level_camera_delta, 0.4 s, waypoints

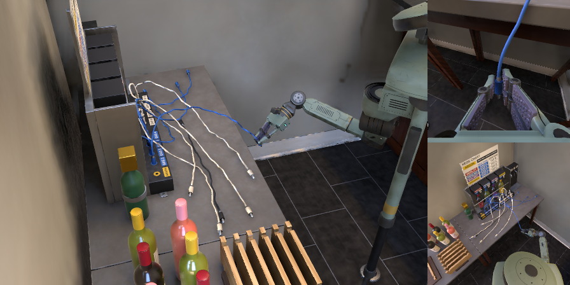R 169 1240 1573, -71 50 -50, -58 -2 81, 14. Base. Camera 1924, -2 62 78, 100 3 0

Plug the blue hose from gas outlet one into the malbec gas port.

R511356508522500467486 B500500500
